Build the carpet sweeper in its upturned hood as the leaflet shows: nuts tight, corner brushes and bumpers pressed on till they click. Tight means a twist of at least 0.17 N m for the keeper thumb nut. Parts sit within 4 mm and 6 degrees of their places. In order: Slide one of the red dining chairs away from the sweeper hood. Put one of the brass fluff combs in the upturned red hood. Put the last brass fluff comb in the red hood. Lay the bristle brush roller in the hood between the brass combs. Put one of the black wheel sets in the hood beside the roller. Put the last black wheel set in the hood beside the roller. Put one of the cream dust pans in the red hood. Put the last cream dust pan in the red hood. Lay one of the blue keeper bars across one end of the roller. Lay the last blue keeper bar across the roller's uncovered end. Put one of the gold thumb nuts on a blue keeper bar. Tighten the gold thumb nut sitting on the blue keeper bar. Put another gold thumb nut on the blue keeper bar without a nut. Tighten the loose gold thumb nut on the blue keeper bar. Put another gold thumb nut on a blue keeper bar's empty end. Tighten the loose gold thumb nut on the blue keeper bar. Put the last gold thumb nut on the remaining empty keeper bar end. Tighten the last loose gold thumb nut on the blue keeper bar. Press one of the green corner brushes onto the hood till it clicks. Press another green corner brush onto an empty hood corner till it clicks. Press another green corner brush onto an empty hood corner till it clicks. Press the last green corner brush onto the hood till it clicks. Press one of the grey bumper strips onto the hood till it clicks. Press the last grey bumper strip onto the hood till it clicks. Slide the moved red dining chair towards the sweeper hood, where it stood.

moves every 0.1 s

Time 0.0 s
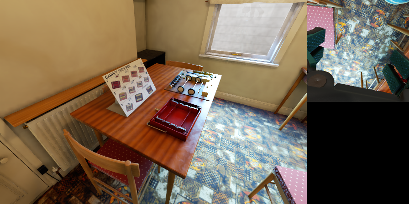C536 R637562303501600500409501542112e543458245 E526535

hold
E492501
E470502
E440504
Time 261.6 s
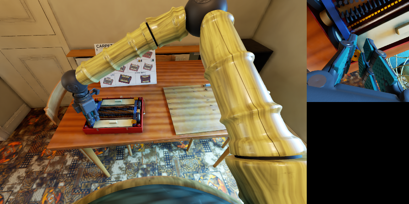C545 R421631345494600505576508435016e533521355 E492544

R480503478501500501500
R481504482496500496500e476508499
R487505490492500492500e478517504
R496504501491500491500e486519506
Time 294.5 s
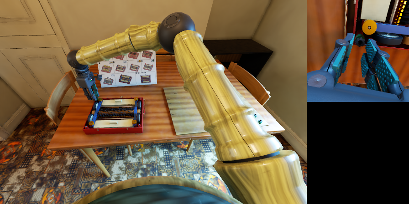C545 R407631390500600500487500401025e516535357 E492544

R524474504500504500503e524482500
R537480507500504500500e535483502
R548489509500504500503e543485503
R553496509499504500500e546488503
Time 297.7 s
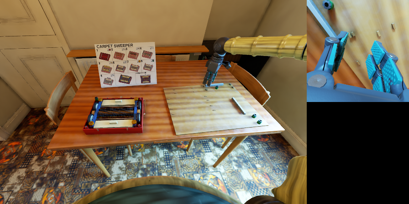C545 R592628427500600500439499421047e644537324 E492544

R553502509500504499500e513510489
R549504509500504499500e510509492
R542507508500504499500e508509494
R529509505
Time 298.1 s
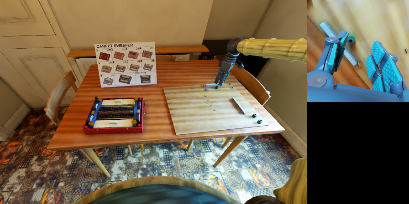C545 R612630431500600499434499425047e649542320 E492544

R516510502501502499500
R505507501
R500502500
hold
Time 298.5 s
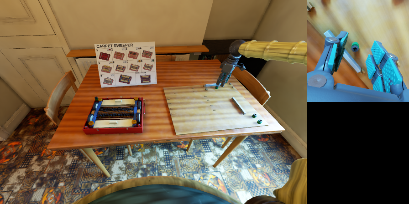C545 R615633431500600500433500426047e650543320 E492544

R499499500500500500500
hold
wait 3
R499499499
hold
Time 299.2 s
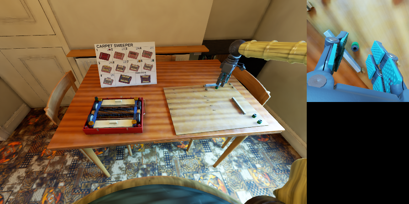C545 R615633431500600500433500426047e650543320 E492544

R499498499
hold
R499499500
hold
R499501500500500500490
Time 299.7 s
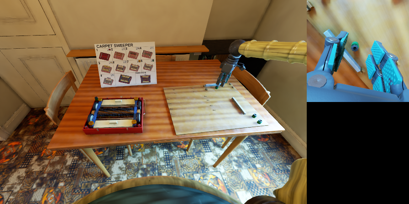C545 R615633431500600500433500426047e650543320 E492544

R500506500
R500511501500500500483
R500515502
R499517501
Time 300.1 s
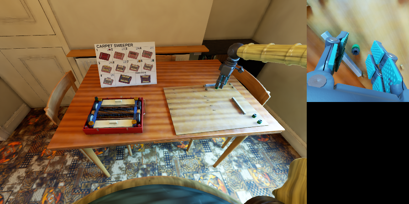C545 R615638432500600500433500426039e649544321 E492544

R499516500
R499514499
R500512499
R500509500
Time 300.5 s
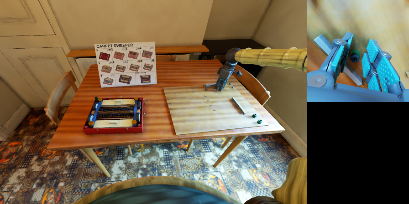C545 R615644432500600500433500426030e649546323 E492544

R499504500e501505501
hold
hold
R500499500500500500470
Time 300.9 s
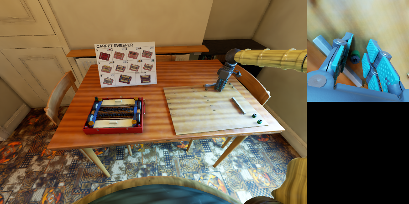C545 R615645432500600500433500426030e649547323 E492544

hold
hold
R499499499
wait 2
R499498500
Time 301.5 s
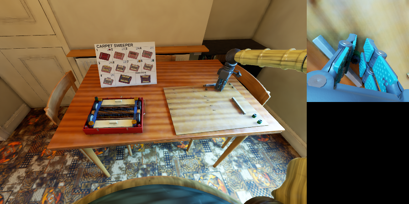C545 R615645432500600500433500426017e649547323 E492544

R499491500500499500500
R497483499500497500500
R486476496500493500500
R473472493500490499500
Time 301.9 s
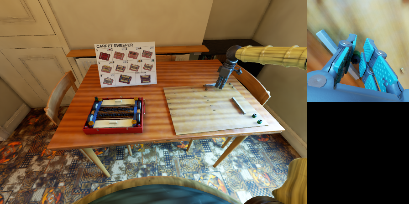C545 R612639431500600500437500422017e649545322 E492544

R460476490500490499500e496488500
R452484487500491500500e494490503
R449491486499490500500e491490506
R448493487499490501500e489491508
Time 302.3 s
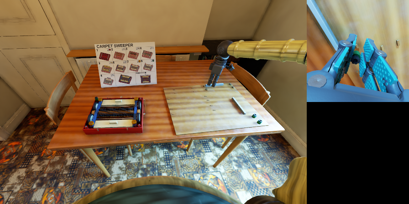C545 R593632426501600500450501413017e646540323 E492544

R448493487500490501500e488490509
R448493486500490500500e486490510
R448493486500490500500e484490512
R448494486500490501500e483490512
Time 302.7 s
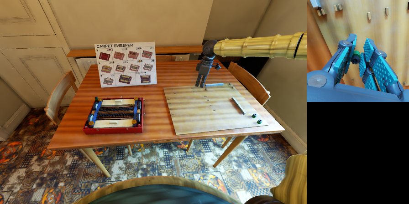C545 R571629419501600500464501407017e640535327 E492544

R448493486500491501500e481489513
R448493486499491501500e479490514
R448493486499490500500e477490515
R449494486500490500500e477491515
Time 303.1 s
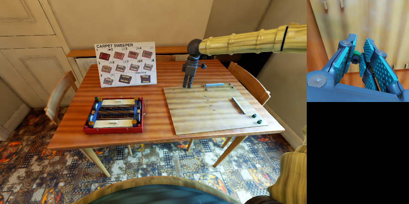C545 R548626413501600500478500402017e630530333 E492544

R449494486500490501500e476491515
R448493487500490501500e474491515
R448494487500490500500e471492516
R448494486500490500500e471492515
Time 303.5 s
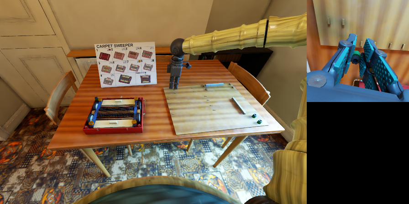C545 R525624406501600500493500400017e618526340 E492544

R449494486500490501500e469492515
R449493486500490501500e468492514
R448494486500491501500e466493514
R449495486500491500500e465495514
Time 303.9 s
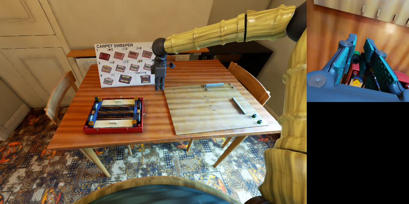C545 R503621400500600500508500400017e603522347 E492544

R451498487500490500500e465498514
R455504488500491501500e467500513
R466512491500493501500e474504512
R478517494500496500500e482508510
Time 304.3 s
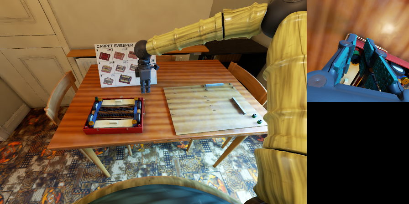C545 R484623395501600500521500402017e588522352 E492544

R489517497500498501500
R497513499
R500506500
hold
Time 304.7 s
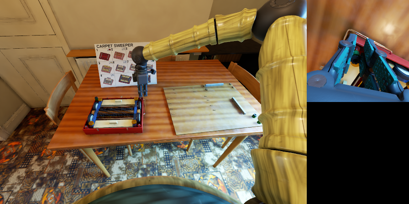C545 R481629394500600500523500403017e586525354 E492544

hold
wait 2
R500500499
R501502499
R502506499
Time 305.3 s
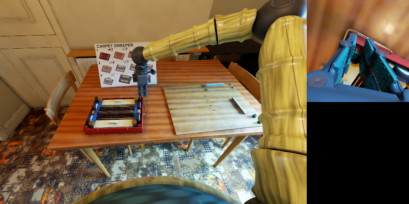C545 R481629394500600500523500403017e586525354 E492544

R501508499
R500509500500501499500
R500508500
R500507500
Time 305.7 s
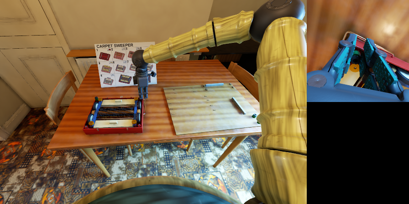C545 R482633394501600500522500402017e585526355 E492544

R500507500
R500508500
R500511500
R500514500e498508504
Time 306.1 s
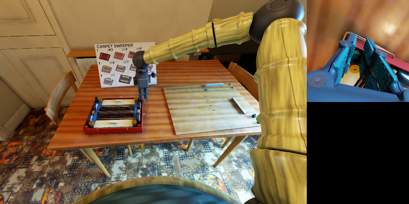C545 R482634394500600500522500403017e585526356 E492544

R500515500
hold
R499511499
R498506499
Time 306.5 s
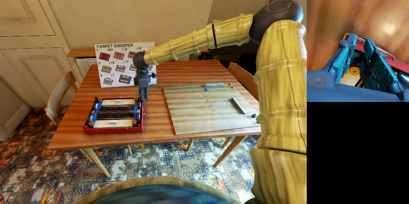C545 R482635394500600500522500403017e586527356 E492544

R498503499
R498501499
hold
R498500500
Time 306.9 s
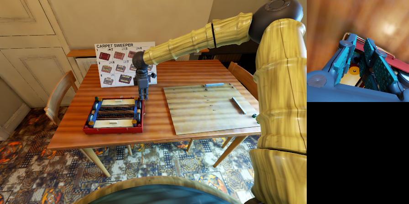C545 R482635394501600500522500402017e585527355 E492544

hold
hold
hold
R499503499
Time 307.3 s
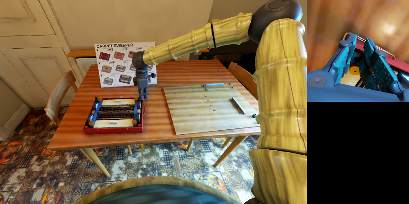C545 R482635394501600500522500403017e584527356 E492544

R499507499
R499509500
R500511500
R500512500500500500500
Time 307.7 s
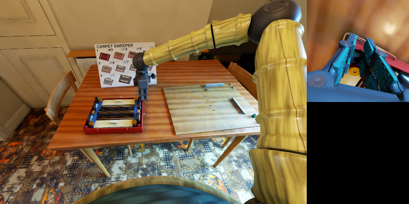C545 R481636394500600500522501403017e584527356 E492544

R500511500
R500506500
R500501500e500502501
R500498500
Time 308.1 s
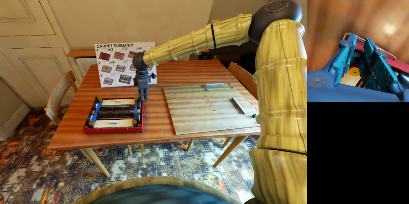C545 R482635394500600500522500403017e585527356 E492544

R499496500
R499495500
hold
hold
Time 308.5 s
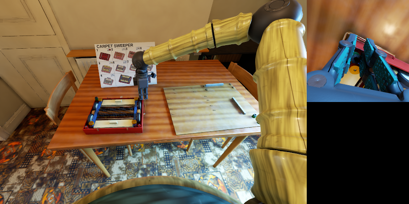C545 R481634394501600500522500403017e585527356 E492544

hold
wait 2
R500501499
R501502499
hold
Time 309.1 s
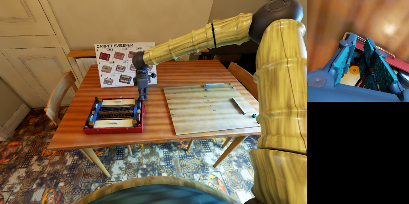C545 R482635394500600500522500403017e585527355 E492544

hold
hold
hold
R500501500500499500510
R500501500500499500508
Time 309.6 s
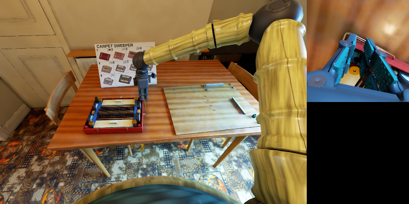C545 R482635394500600500523500403022e585527356 E492544

R499500500500500500500
R499500500
R500498500
R500491500
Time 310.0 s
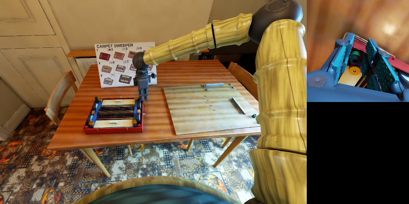C545 R482635394500600500523500403025e585527355 E492544

R500484500
R500487499
hold
hold
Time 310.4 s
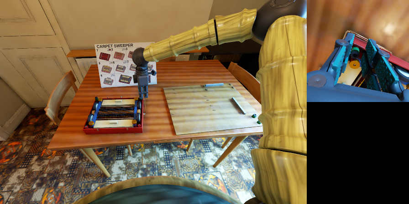C545 R482630394500600500523500403025e586524354 E492544

R500500501500500500475
R499499500
hold
hold
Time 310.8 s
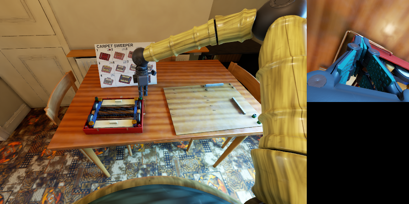C545 R482630394500600500523500403000e586524354 E492544

R500501500
R500503500
R500504500
R500505500e501505502
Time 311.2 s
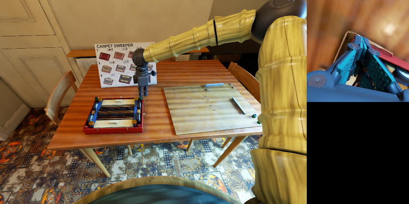C545 R482631394500600500523500403000e585525354 E492544

R500506499
R500509499
R500512500
R500514500
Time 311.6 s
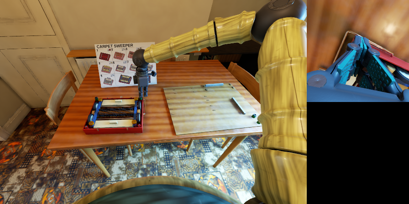C545 R482632394499600501523501403000e586526355 E492544

R500516500
R500517500
R500516500
R500512500
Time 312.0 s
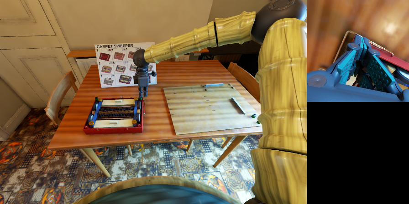C545 R482632394499600501523501403000e586526355 E492544

R500507500
R500502499
R500498499e499500500
R500497499
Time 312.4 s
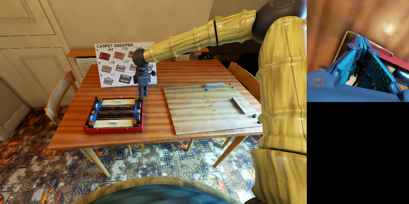C545 R482631393500600500523500403000e586525354 E492544

R500498500
hold
hold
R500500500500500500525
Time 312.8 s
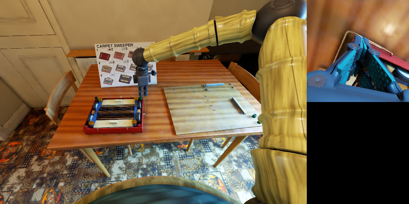C545 R482630394500600500523500403000e586525354 E492544

hold
hold
hold
R500498500
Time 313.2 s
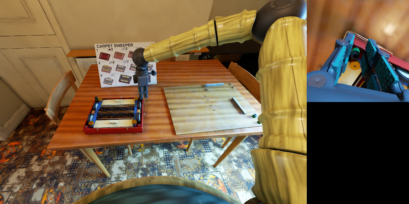C545 R482630394500600500523500403025e586525354 E492544

R500491499
R503483499500500500503
R515478496500501500500
R528478493500501500504e530491485
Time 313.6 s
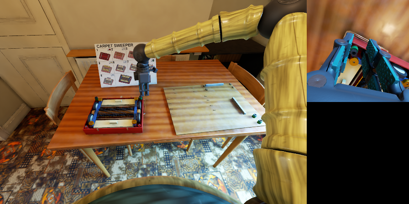C545 R485624393500600501522501402028e590521351 E492544

R542486489e541496482
R550495487e546499479
R553501487500501500500e548503477
R553502487500501499503e549505475
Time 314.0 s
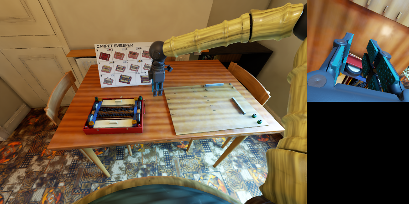C545 R505621388500600501521501402029e610521342 E492544

R553503486499501499500e547508474
R553503487e546509472
R554504487e545511470
R554504487500501499503e545513467
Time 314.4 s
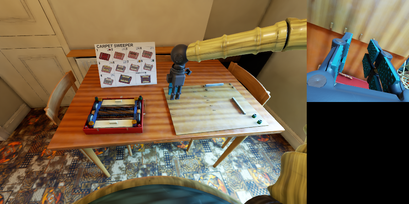C545 R529622383500600500520501402032e631525330 E492544

R553504487e544517466
R554503487500501499500e544519463
R554503487e542522461
R553504486499501499503e540525460
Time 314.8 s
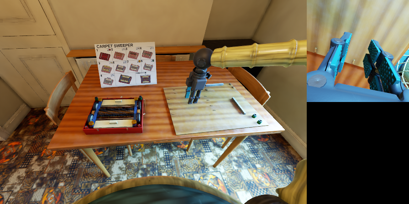C545 R553624377499600501519501402035e651534313 E492544

R553504487e538529459
R554503487500501499500
R554503487
R554503487500501499504
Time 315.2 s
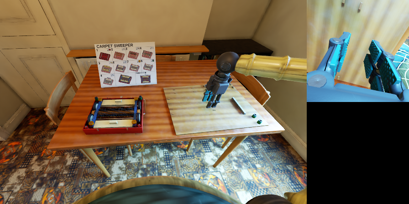C545 R577625372499600501518501402038e668549294 E492544

R554504487
R554504487
R554504486499501498500
R554504487499501498503
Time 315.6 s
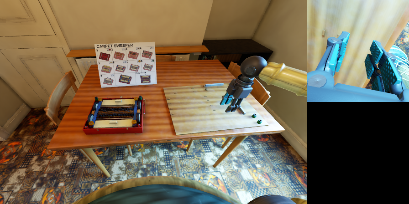C545 R600626366499600501517501401042e679573273 E492544

R555503487
R555503486499501499500
R555504486
R553505487500501498500e498537469
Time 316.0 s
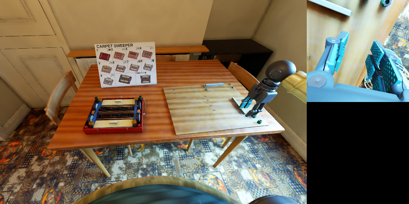C545 R624628361498600501516501401045e681599257 E492544

R547508488e499521471
R539509490499501498503e499512478
R525509494e499508486
R511509497
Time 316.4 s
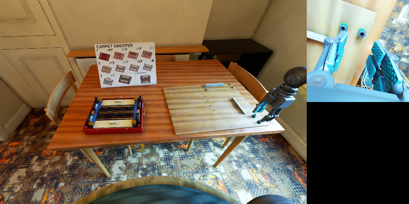C545 R640632357499600500515500401048e679607247 E492544

R503505499
hold
hold
hold
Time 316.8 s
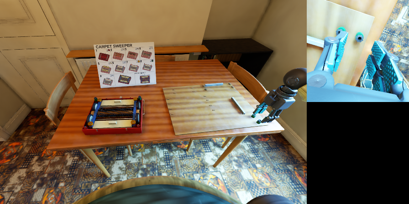C545 R641634357500600500515500401048e678607246 E492544

hold
hold
hold
hold
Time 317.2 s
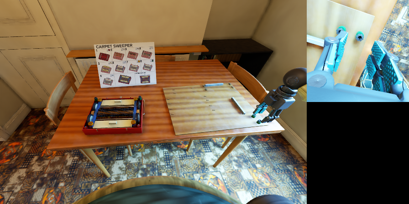C545 R641634357500600500515500401048e679607246 E492544

R498506499500501500488
R497512499500501500482
R497515499
R499516500
